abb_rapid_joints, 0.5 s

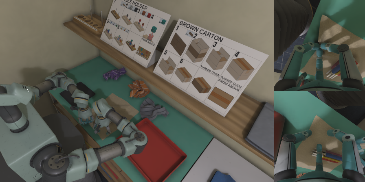R joints 75 20 -84 118 -144 120 147, 383 -36 38, 0 0 -100, 1 100 0, 50, tips 0 -33 147, 28 16 147, -29 16 147. L joints 67 32 -82 130 -151 123 113, 348 107 10, 1 0 -100, 51 86 1, 3, tips 0 13 142, 7 -4 142, -7 -4 142. Torso joints 294. Base. Camera 47 -580 1043, 53 46 -71, 70 -71 6
T_ROB_R: MoveAbsJ [74.8,20.2,-84.4,118.4,-143.6,119.6,146.7], vmax, fine, tool0;
T_ROB_R: g_MoveTo 49.6;
T_ROB_R: Set_thumb [0.0,-32.6,147.0];
T_ROB_R: Set_index [28.4,16.0,146.7];
T_ROB_R: Set_middle [-28.9,16.3,146.6];
T_ROB_L: MoveAbsJ [67.1,31.8,-82.3,130.3,-151.2,123.0,112.7], vmax, fine, tool0;
T_ROB_L: g_MoveTo 3.3;
T_ROB_L: Set_thumb [0.0,12.7,142.0];
T_ROB_L: Set_index [7.4,-3.6,142.0];
T_ROB_L: Set_middle [-7.2,-3.6,141.6];
Set_torso [293.5];
Set_base [0.0,0.0,0.0];

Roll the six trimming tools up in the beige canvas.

T_ROB_R: MoveAbsJ [74.8,20.2,-84.4,118.3,-143.6,119.6,146.6], vmax, fine, tool0;
T_ROB_R: g_MoveTo 50.2;
T_ROB_R: Set_thumb [0.0,-32.4,147.0];
T_ROB_R: Set_index [28.1,15.6,146.6];
T_ROB_R: Set_middle [-29.3,16.5,146.7];
T_ROB_L: MoveAbsJ [66.8,31.8,-82.3,129.8,-151.1,122.5,112.4], vmax, fine, tool0;
T_ROB_L: g_MoveTo 31.1;
T_ROB_L: Set_thumb [0.0,22.5,146.9];
T_ROB_L: Set_index [20.1,-11.7,146.8];
T_ROB_L: Set_middle [-20.0,-11.4,146.9];
Set_base [0.2,0.1,0.0];
